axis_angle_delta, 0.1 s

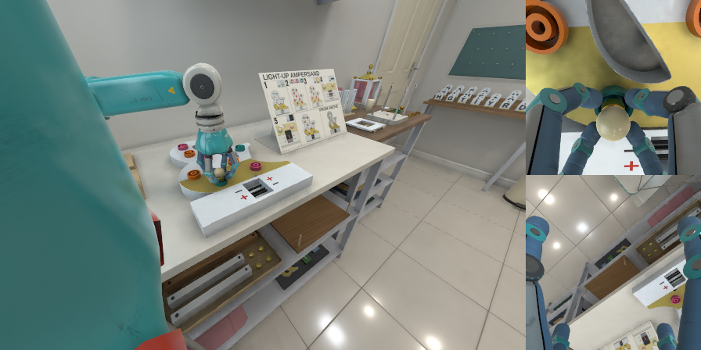R 351 48 383, 0 0 -100, 0 100 0, 126, tips 0 -73 123, 72 0 123, 0 72 123, -72 0 123. L 279 439 59, 1 1 -100, 77 63 1, 31, tips 0 22 122, 22 0 121, 0 -22 121, -22 0 122. Base. Head 52 34. Camera 131 69 318, 51 65 -57, 78 -62 0

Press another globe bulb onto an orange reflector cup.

right position: 0.0 0.0 0.0
left position: 0.0 -0.1 1.0; rotation: -0.06 -0.77 -0.64 0.1; gripper: 4.6; thumb: 0.0 0.7 0.1; index: 0.8 0.0 0.1; middle: 0.0 -0.7 0.2; ring: -0.9 0.0 0.1
head: -0.1 -0.2
